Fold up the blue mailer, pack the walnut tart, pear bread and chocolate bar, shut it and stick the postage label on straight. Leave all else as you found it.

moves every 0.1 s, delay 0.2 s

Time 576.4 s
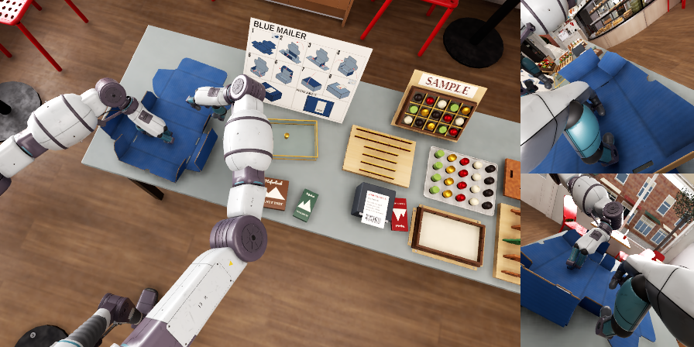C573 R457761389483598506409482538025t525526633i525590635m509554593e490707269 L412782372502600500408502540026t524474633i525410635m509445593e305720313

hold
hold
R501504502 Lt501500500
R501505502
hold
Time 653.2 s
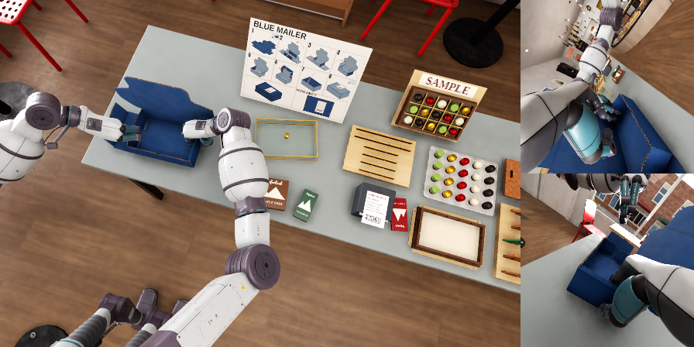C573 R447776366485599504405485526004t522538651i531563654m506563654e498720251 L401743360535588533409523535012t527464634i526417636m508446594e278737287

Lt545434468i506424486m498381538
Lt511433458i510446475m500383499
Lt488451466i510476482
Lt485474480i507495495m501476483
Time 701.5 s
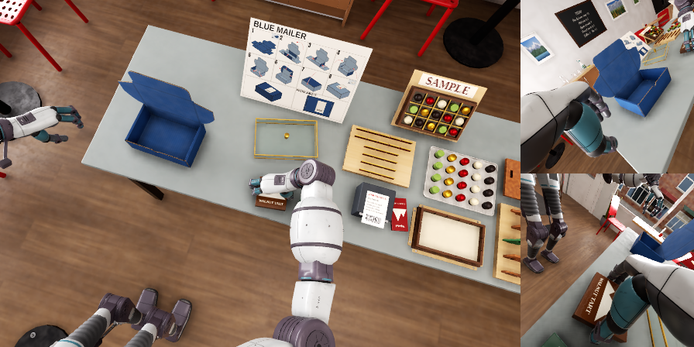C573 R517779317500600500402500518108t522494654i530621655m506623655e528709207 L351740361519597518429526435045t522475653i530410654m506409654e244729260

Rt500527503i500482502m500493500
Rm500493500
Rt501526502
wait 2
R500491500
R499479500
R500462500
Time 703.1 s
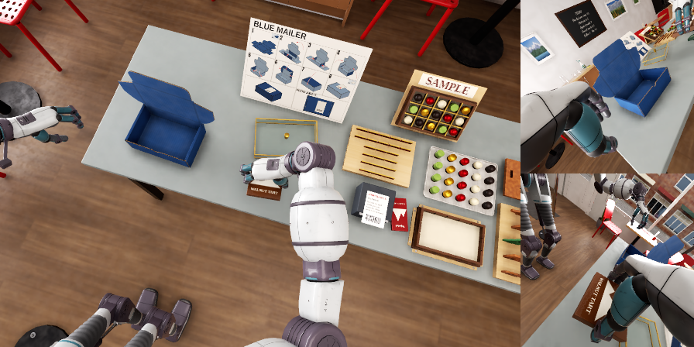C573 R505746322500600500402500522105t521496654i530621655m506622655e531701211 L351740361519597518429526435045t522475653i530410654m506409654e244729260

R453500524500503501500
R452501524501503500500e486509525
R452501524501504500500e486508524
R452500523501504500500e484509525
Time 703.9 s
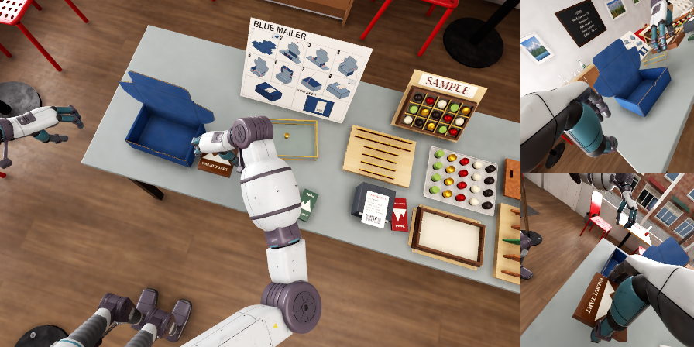C573 R465746343501600500405501531105t521496654i530621655m506622655e518709234 L351740361519597518429526435045t522475653i530410654m506409654e244729260

R453500524
R452500524
R452501524
R453502524
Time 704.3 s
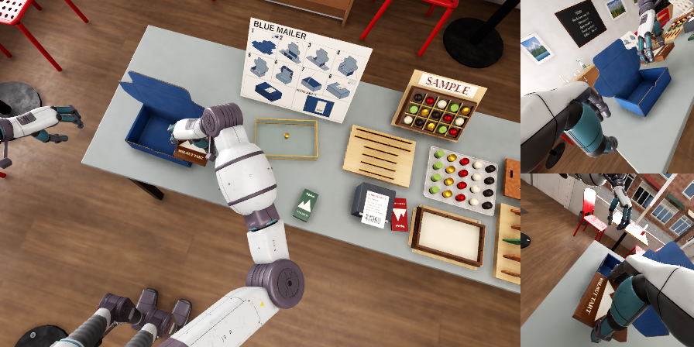C573 R443746355500600500406500534105t521496654i530621655m506622655e508712246 L351740361519597518429526435045t522475653i530410654m506409654e244729260

R455505525
R461514526
R469521526
R483516517t502525502
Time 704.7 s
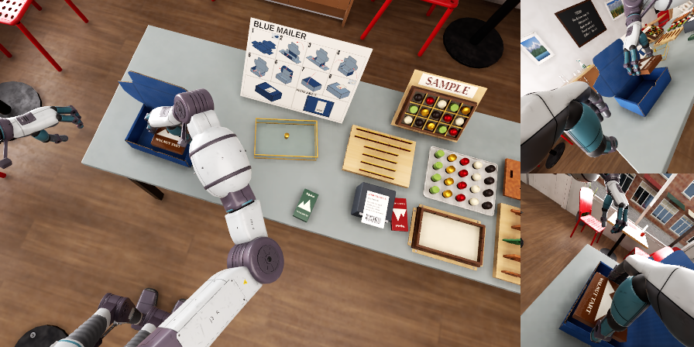C573 R426748364500600500406500534105t521496654i530621655m506622655e495714259 L351740361519597518429526435045t522475653i530410654m506409654e244729260

R495506506
R502499500501501500500
Re504498499
hold
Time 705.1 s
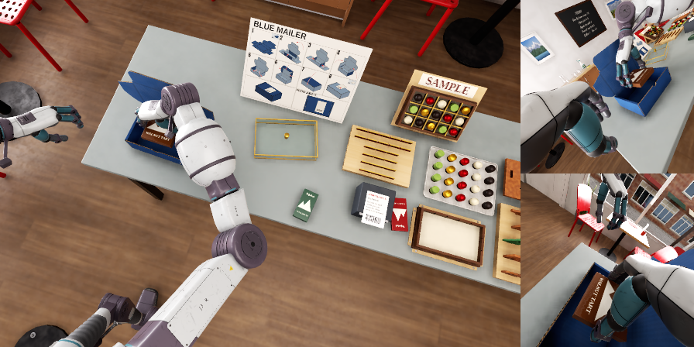C573 R420753370500600500406500534105t522496654i530621655m506622655e490715263 L351740361519597518429526435045t522475653i530410654m506409654e244729260

hold
hold
R500500500
hold
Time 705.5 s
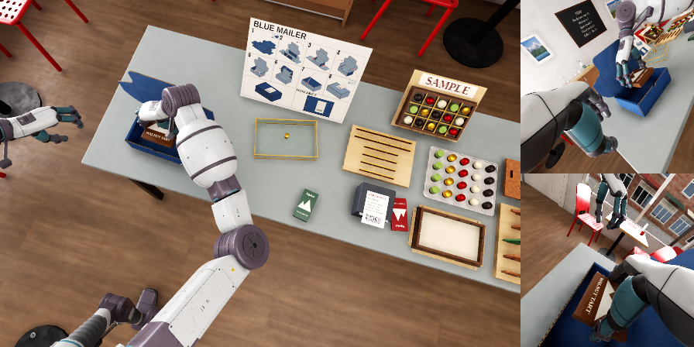C573 R420753370500600500406500535105t522496654i530621655m506622655e491715263 L351740361519597518429526435045t522475653i530410654m506409654e244729260

R501500500
hold
R500500500
hold
hold
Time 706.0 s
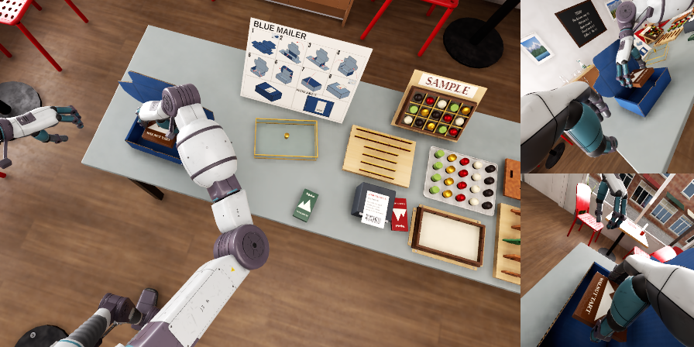C573 R420754370500600500406500535105t522496654i530621655m506622655e491715263 L351740361519597518429526435045t522475653i530410654m506409654e244729260

R499513500
R499526500
R499534499
R499531501
R498531500
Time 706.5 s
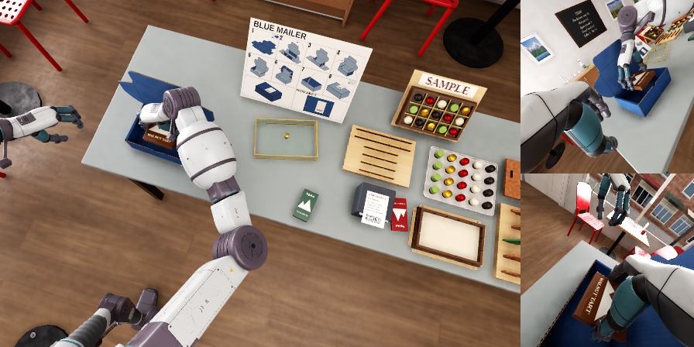C573 R420761370500600500406500535105t522496654i530621655m506622655e489718261 L351741361519597518429526435045t522475653i530410654m506409654e244729260

R498531500
R499525500
R500520500500500500500
R500510500t500524503i499482502
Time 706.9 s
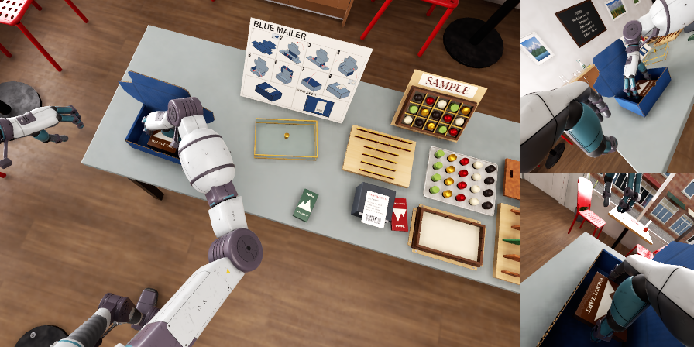C573 R419775370500600500406500535105t522496654i530621655m506622655e486723260 L351740361519597518429526435045t522475653i530410654m506409654e244729260

hold
R500504500
hold
Rt500519502i499487501m500495500
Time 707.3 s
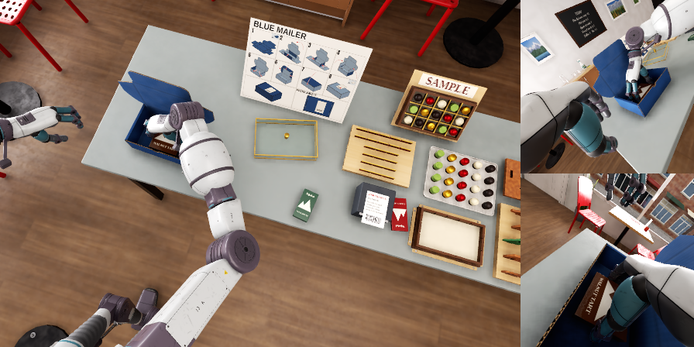C573 R419777370500600500406500535105t522495654i530620655m506621655e485723260 L351740361519597518429526435045t522475653i530410654m506409654e244729260

Rt500506501i500496501m500498500
Rt500499500i500501500m500501500
hold
Ri500501500m500501500
Rt500501500m500501500
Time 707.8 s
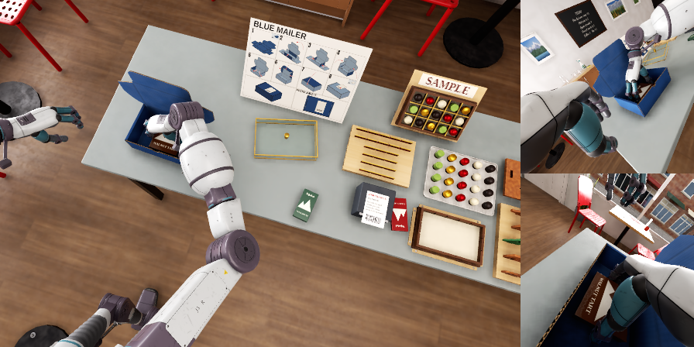C573 R419778370500600500406500535109t522493654i530622655m506622655e485724260 L351740361519597518429526435045t522475653i530410654m506409654e244729260

Rt500499500i500500501m500504500
Rt500496499i500505500m500508500
Rt500494498i500505499m500509500
Rt500496499i500506498m500508500
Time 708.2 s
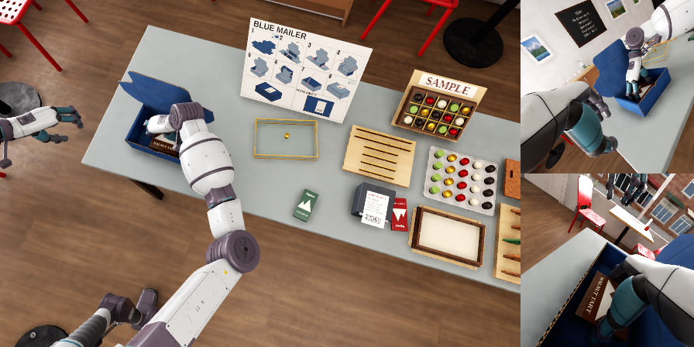C573 R419778371500600500406500535114t522490653i530625655m506625655e485724260 L351740361519597518429526435045t522475653i530410654m506409654e244729260

Ri500503499m500506499
Ri500501500m500504500
Rm500502500
Rm499500500
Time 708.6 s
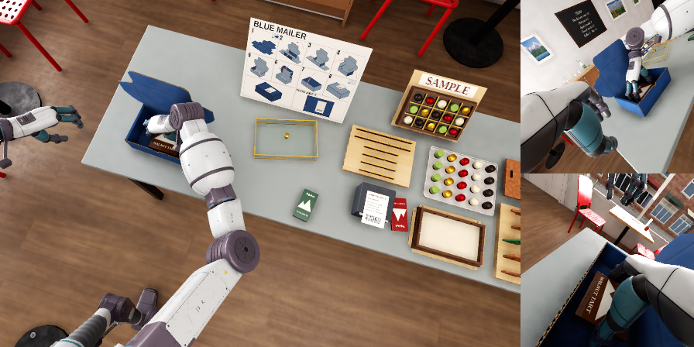C573 R419778370500600500406500535119t521486652i530630653m506633654e485724260 L351740361519597518429526435045t522475653i530410654m506409654e244729260

Rm500499500
Rm500498500
R500500500m500497500
R500495500
R500487499m500497501
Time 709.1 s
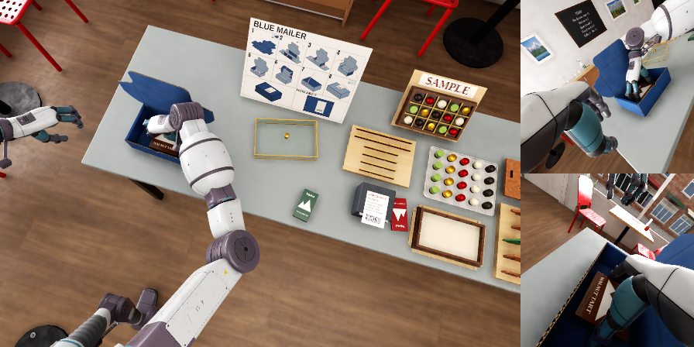C573 R419778370500600500406500535119t521486652i530629654m506633654e485724260 L351740361519597518429526435045t522475653i530410654m506409654e244729260

R500470498e510488503
R500455496m500499500
R500447495
R499451494
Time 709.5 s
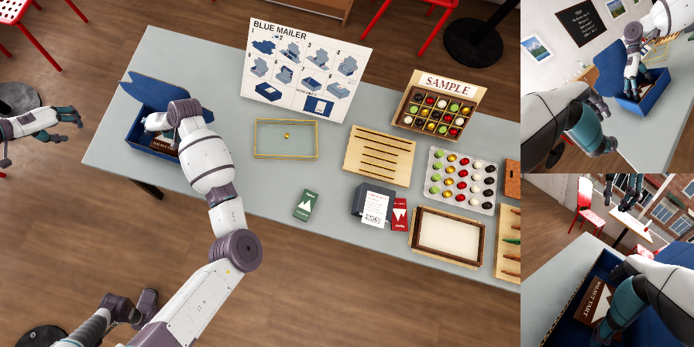C573 R419766370500600500406500535119t522486652i530629654m506630655e489720260 L351740361519596518429526435045t522475653i530410654m506409654e244729260

R500470496
R500489499
hold
hold
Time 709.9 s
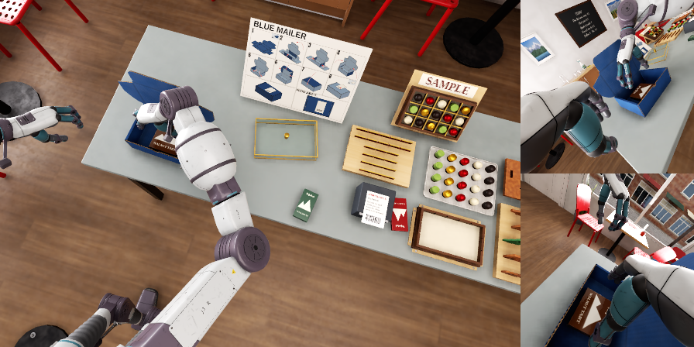C573 R419753368500600500406500535119t522486652i530629654m506630654e492716261 L351740361519597518429526435045t522475653i530410654m506409654e244729260

hold
hold
R517490488t500503501i500497501m500496500
R535482477t500506501i500493501m500493500
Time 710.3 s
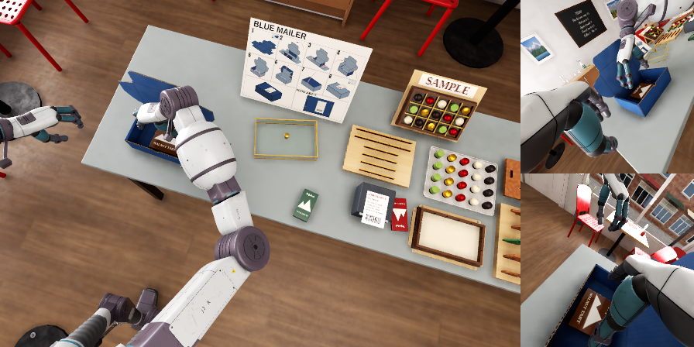C573 R419753368500600500406500535119t522486652i530629654m506630654e492716262 L351740361519597518429526435045t522475653i530410654m506409654e244729260

R547480472t500509501i500490501m500490500
R548485471t500511501i500490500m500489500e535491470
R549490473t500511500i500490499m500489500
R550494475t500511500i500490500m500489500
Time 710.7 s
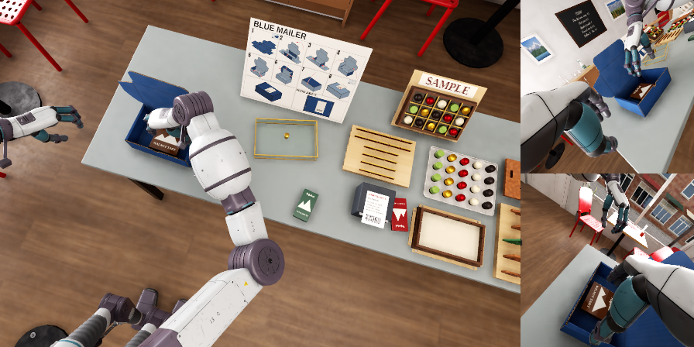C573 R435746358500600501406500535103t522496653i530619655m506620654e505713250 L351740361519596518429526435045t522475653i530410654m506409654e244729260

R551499476t500510500i500490500m500495500
R552500477t500504500i500495500m500495500
R552501477t500504500i500497500m500496500
R551500477499501499500t500502500m500498500
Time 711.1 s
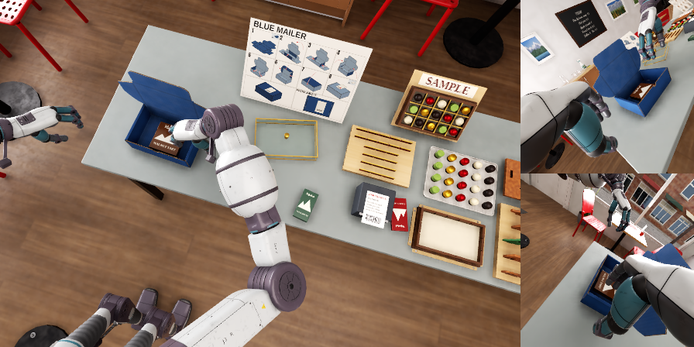C573 R459744346500600500406499535080t522507653i530607655m506609654e516711236 L351740361520596518429526435045t522475653i530410654m506409654e244729260

R551500477499502499500t500509500i500495500m500497500
R550500477499502500500t499501500i500499500e522487468
R550500477499502500500t500504500i500497500
R551501477t500497500i500502500
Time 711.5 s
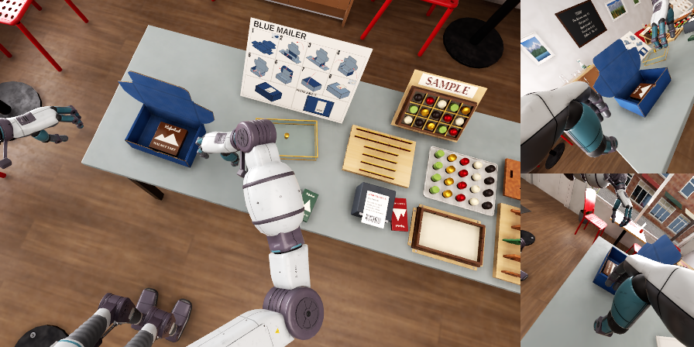C573 R480744336500600500407500537072t522513653i530604655m506606654e525707222 L351740361519596518429526435045t522475653i530410654m506409654e244729260

R551500478500501500500
R551500478500502500500
R551500478
R551501477499502500500
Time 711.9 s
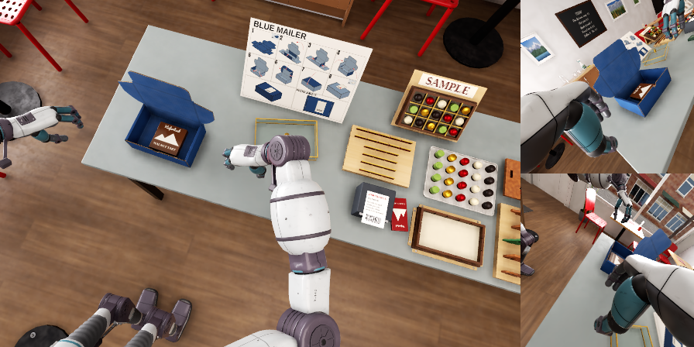C573 R499745327500600501408499539074t522511654i530605655m506606654e531702209 L351740361519596518429526435045t522475653i530410654m506409654e244729260

R551501478499502500500e511485477
R550500478
R551500478500502499500
R550502478
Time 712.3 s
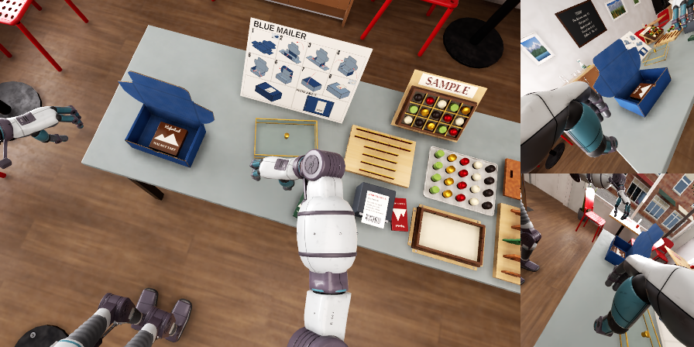C573 R520745317499600500409499541075t522510653i530605655m506606654e536696199 L351740361519596518429526435045t522475653i530410654m506409654e243729260

R549508478499502500500
R545517480499502500500
R534533485
R522541491e497507499
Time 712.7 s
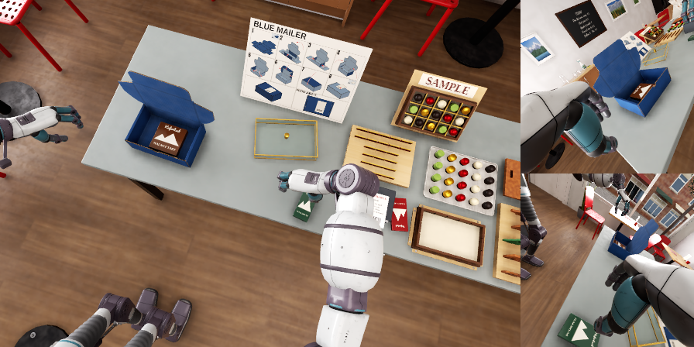C573 R542750307499600500410499545075t522510653i530605655m506606654e537693193 L351740361519596518429526435045t522475653i530410654m506409654e244729260

R510531496
hold
hold
hold
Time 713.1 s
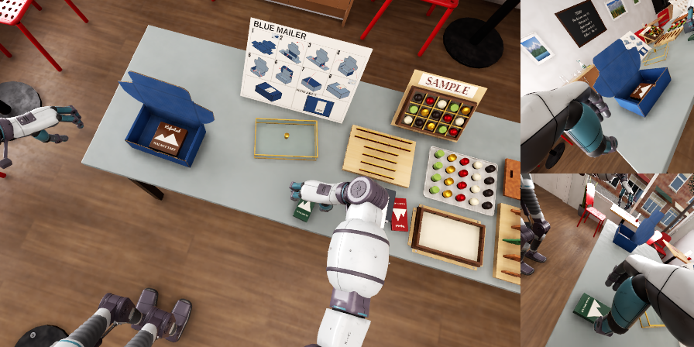C573 R546760305500600500410500544075t522510653i530605655m506606654e536695193 L351740361519597518429526435045t522475653i530410654m506409654e244729260

R500500500
hold
R501507501
R501517501
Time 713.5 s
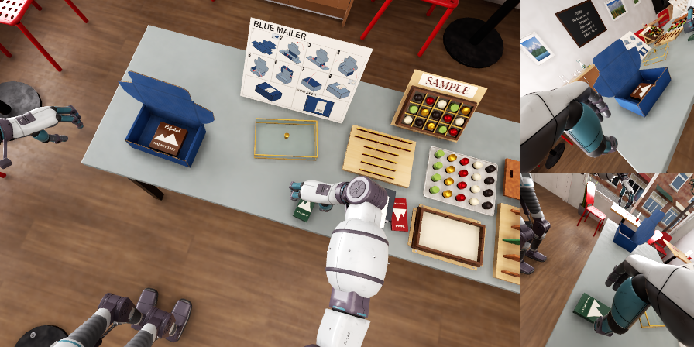C573 R546760305500600500410500544075t522510653i530605655m506606654e536695192 L351740361519597518429526435045t522475653i530410654m506409654e244729260

R501525500
R501527500501500500500
R501525501
R500522501
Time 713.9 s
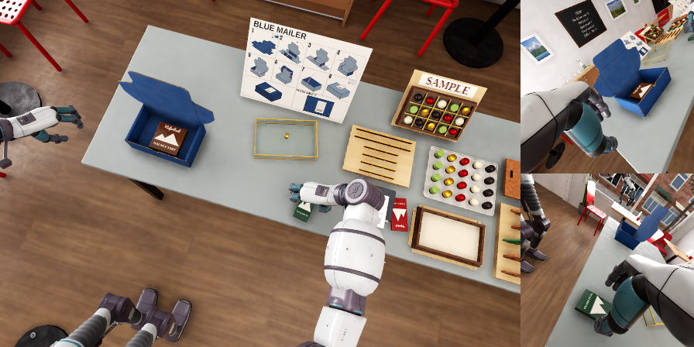C573 R547769305500600500410500545075t522510653i530605655m506605654e535699194 L351740361519597518429526435045t522475653i530410654m506409654e244729260

R501518500
R500518500
R500514500
R500508500
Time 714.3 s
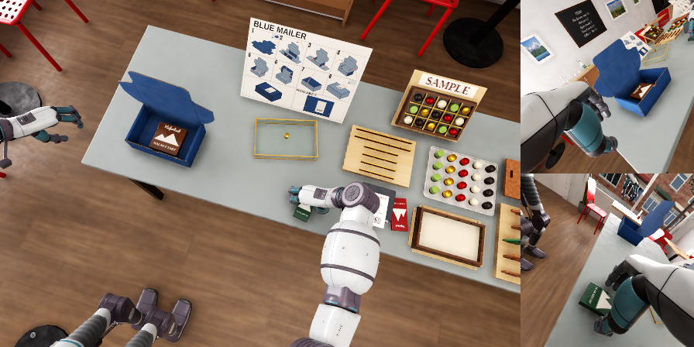C573 R547778305500600500410500544075t522510653i530605655m506606654e533703196 L351740361519597518429526435045t522475653i530410654m506409654e244729260

hold
hold
hold
hold
Rt500501500i500498500m500498500
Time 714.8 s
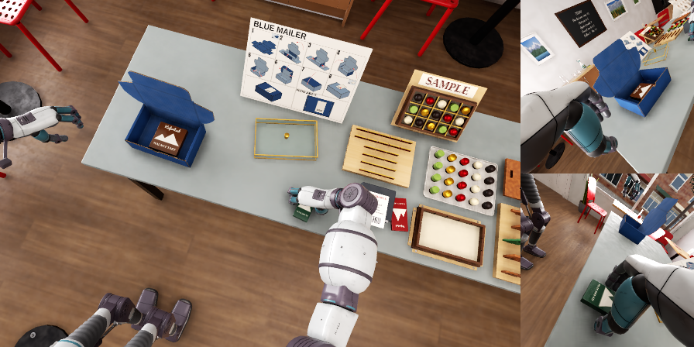C573 R547779305500600500410500545075t522510653i530605655m506605654e533704196 L351740361519597518429526435045t522475653i530410654m506409654e244729260

Rt500505500i500495500m500495500
Rt500508500i500492500m500492500
Rt500511500i500490500m500490500
Rt500510500i500489500m500489500
Rt500510500i500495500m500494500
Rt500498500i500499500m500499500
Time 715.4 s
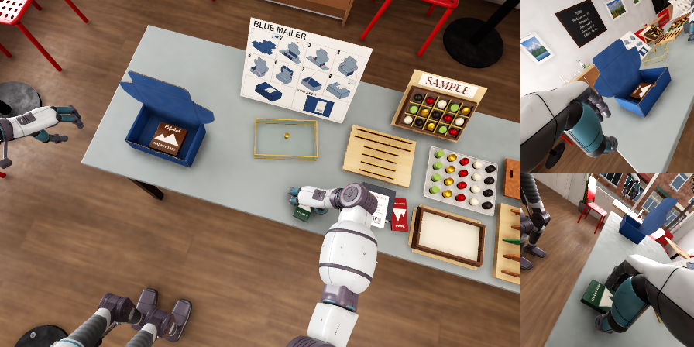C573 R547779305500600500410500545057t522519654i530596655m506596654e533704196 L351740361519597518429526435045t522475653i530410654m506409654e244729260

Rt500507499i500495499m500498499
Rt501517497i500488498m500495499
Rt502526495i500483497m500492498
hold
Rt502526494i500482496m500490497
hold
Rm500490498
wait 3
R500499500
hold
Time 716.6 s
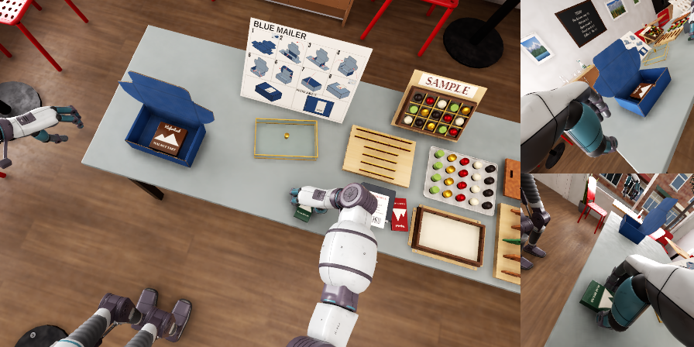C573 R547779305500600500410500545049t522523653i530592654m506592654e533704196 L351740361519597518429526435045t522475653i530410654m506409654e244729260

R500499500
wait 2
R500490500
R500478500
R500462499
R498453499e510479492
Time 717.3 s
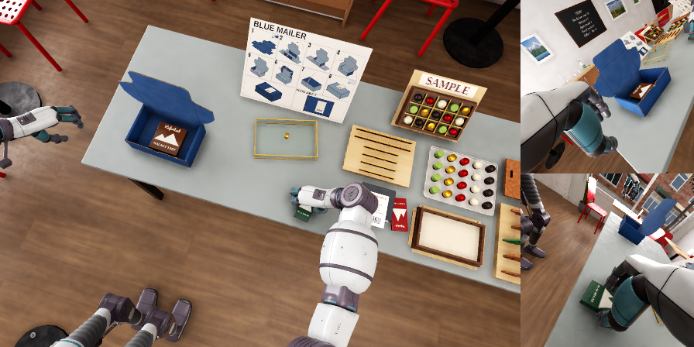C573 R547775305500600500410500545049t522523653i530592654m506592654e533702195 L351740361519597518429526435045t522475653i530410654m506409654e244729260

R495447502e510477494
R489449505
R477459510499500500500
R466470516499499500500
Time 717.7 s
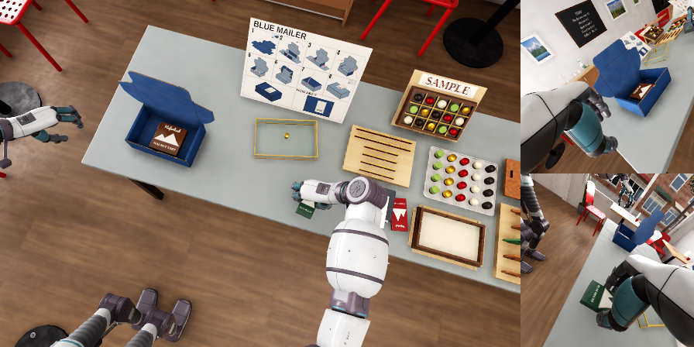C573 R545754306500600501410500545049t522522653i530592654m506592654e537694192 L351740361519597518429526435045t522475653i530410654m506409654e244729260

R458483520500498500500
R454492522
R452499522500499501500
R452500522500498501500e493510520
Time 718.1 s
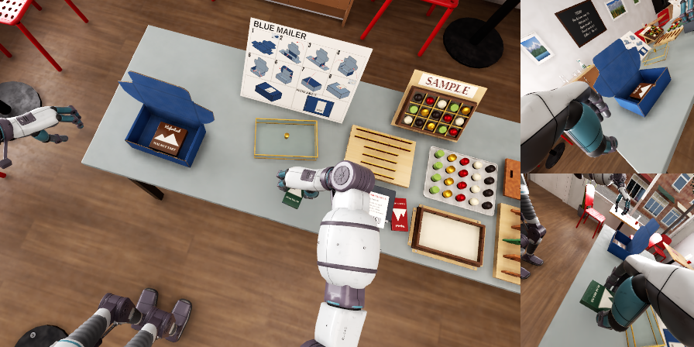C573 R526746315501600500410501543049t522522653i530592654m506592654e536695197 L351741361519597518429526435045t522475653i530410654m506409654e244729260

R452500522e492509522
R451500523500498500500e491511523
R451501523e489513524
R452502523501499500500e488513525
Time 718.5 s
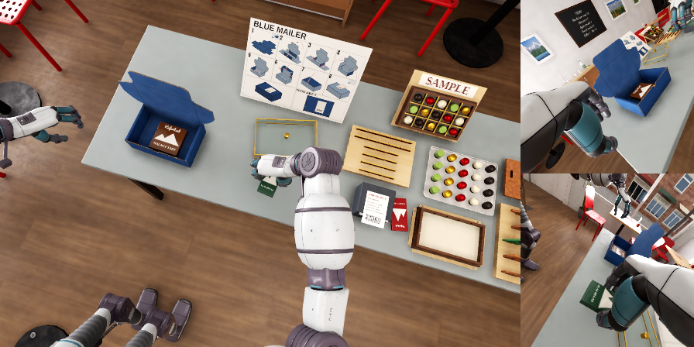C573 R508745324501600500409501541049t522522653i530592654m506592654e533699206 L351740361519597518429526435045t522475653i530410654m506409654e244729260

R452500522501498501500e487512526
R452501522e486512527
R452501522500499500500
R452500523501499500500
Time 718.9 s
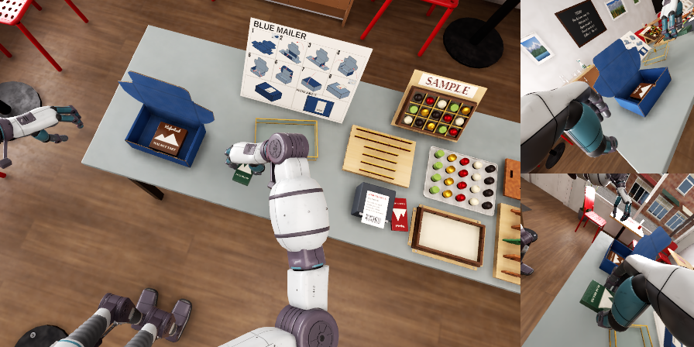C573 R486746335500600500408500539049t522522653i530592654m506592654e528705217 L351741361519597518429526435045t522475653i530410654m506409654e244729260

R452500523501498500500
R452501522
R452500523
R452500523500499500500
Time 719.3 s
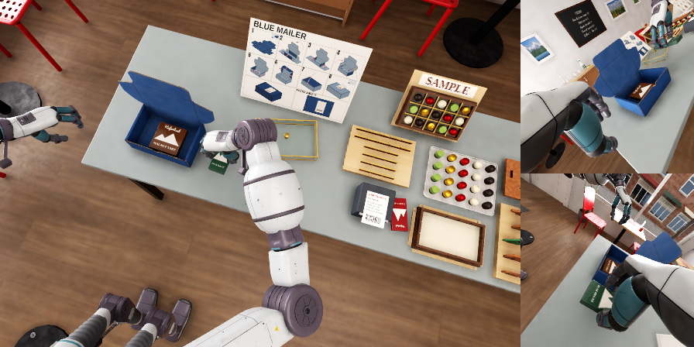C573 R465746345501600500407501537049t522522653i530592654m506592654e520709230 L351740361519597518429526435045t522475653i530410654m506409654e244729260

R452501523e477505531
R452500523e477503530
R452500522
R451500522501500501500
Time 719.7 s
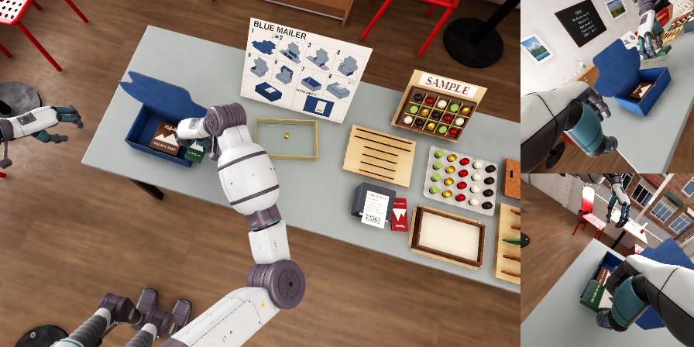C573 R445746355501600499407501536049t522523653i530592654m506592654e511711244 L351740361519597518429526435045t522475653i530410654m506409654e244729260

R452502524
R454506524
R462516526
R471524525
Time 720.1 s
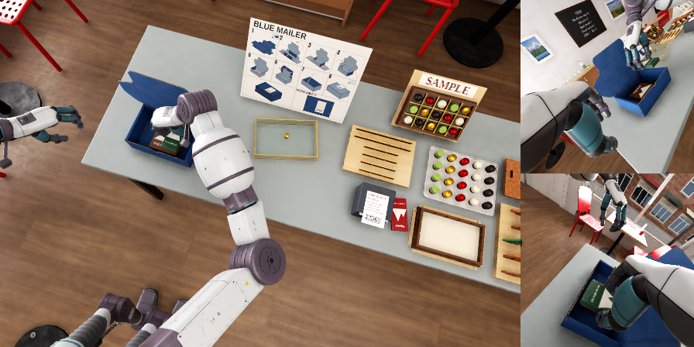C573 R425748366500600499407500536049t522523653i530592654m506592654e498713257 L351740361519597518429526435045t522475653i530410654m506409654e244729260

R484519515
R495507506
hold
hold
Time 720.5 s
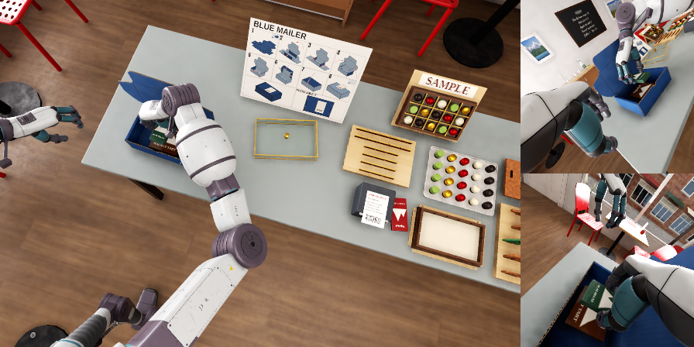C573 R420754372500600499407500536049t522523653i530592654m506592654e490715263 L351740361519597518429526435045t522475653i530410654m506409654e244729260

hold
hold
hold
R500501500
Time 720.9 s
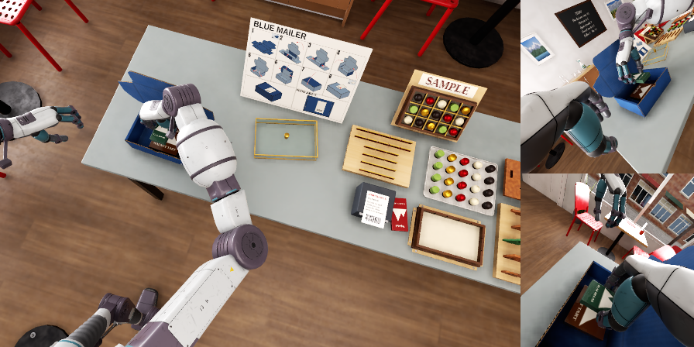C573 R420754371500600500407500536049t522523653i530592654m506592654e490715263 L351740361519597518429526435045t522475653i530410654m506409654e244729260

hold
hold
hold
R499513499t501525495i499483497m501490497
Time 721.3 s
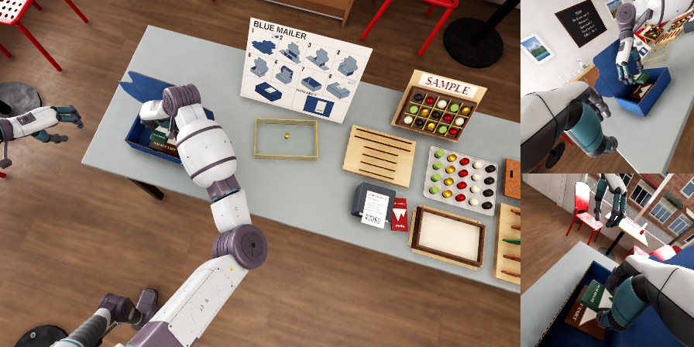C573 R420755371500600500407500536049t522523653i530592654m506592654e490715263 L351740361519597518429526435045t522475653i530410654m506409654e244729260

R498527498
R498535497
R498530499500499500500e496508496
R499526499
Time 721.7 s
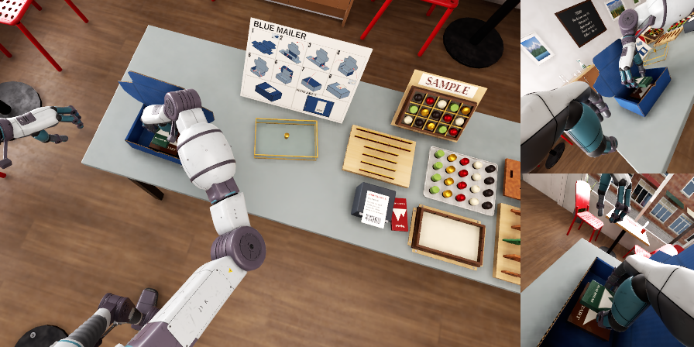C573 R419765371500600500407500536049t522522653i530592655m506592654e488719261 L351740361519597518429526435045t522475653i530410654m506409654e244729260

R499519500t502524495
R500511500i499484497
Rt502523496m500491498
hold
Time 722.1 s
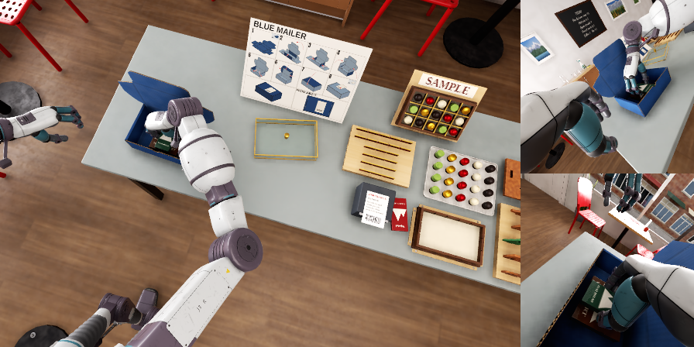C573 R419772371500600500406500535049t522522653i530591655m506592654e487721261 L351740361519597518429526435045t522475653i530410654m506409654e244729260

hold
Rt501518497i500488498m500494498
Rt500506499i500496499m500498499
Rt500499500i500501500m500501500
hold
Ri500501500m500501500
Rt500499500i500501500m500501500
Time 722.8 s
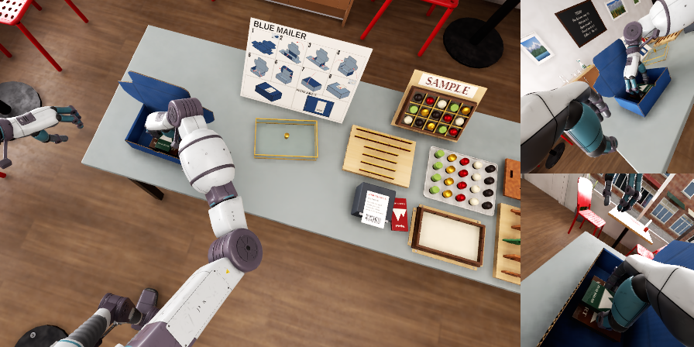C573 R419772370500600500406500535054t522520653i529593655m506594654e487721260 L351740361519597518429526435045t522475653i530410654m506409654e244729260

Rt500498500i500503500m500503500
Rt500494500i500508500m500507500
Rt500493500i500511500m500508500
Rt500496500i500511500
Ri500508500
Ri501505500
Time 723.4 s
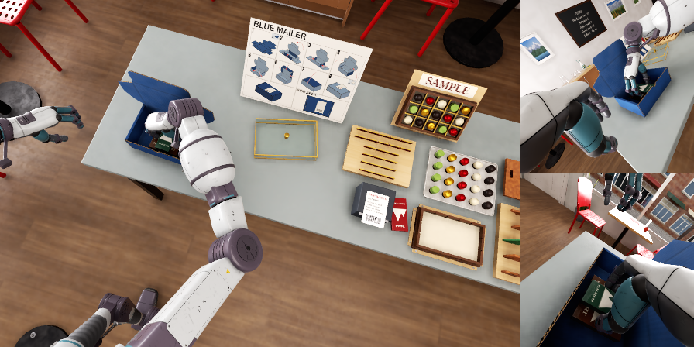C573 R419772370500600500406500535068t521514653i529603655m506602654e487721260 L351740361519597518429526435045t522475653i530410654m506409654e244729260

Ri501502500
Ri501500500
Ri500497500
R500495500i500496500
R500487500i499496500
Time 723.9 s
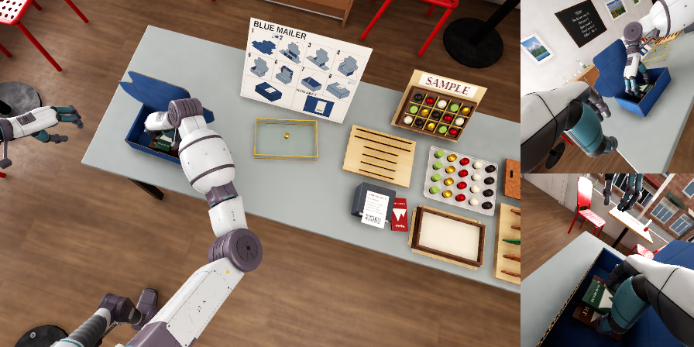C573 R419772370500600500406500535070t521514653i530606655m506602654e487721260 L351740361519597518429526435045t522475653i530410654m506409654e244729260

R500474498
R499466495
R499461494i500499500
R500463495500500500500
